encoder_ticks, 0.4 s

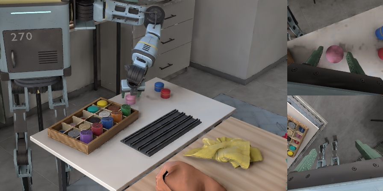R joints 100 42 -62 115 -79 115 -105, 385 -197 370, 0 0 -100, 0 -100 0, 110. L joints 89 78 -118 111 90 -83 29, 195 444 44, -57 3 -82, 6 100 0, 67. Torso joints 498. Base. Camera 2035 0 1025, -86 24 -46, 25 97 3
3186,2529,1346,3362,1144,3355,854,110,3063,2933,705,3309,3074,1101,2382,67,498,0,0,2048

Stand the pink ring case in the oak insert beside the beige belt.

3187,2529,1346,3362,1145,3355,854,110,3064,2933,704,3309,3074,1103,2382,47,498,0,0,2048
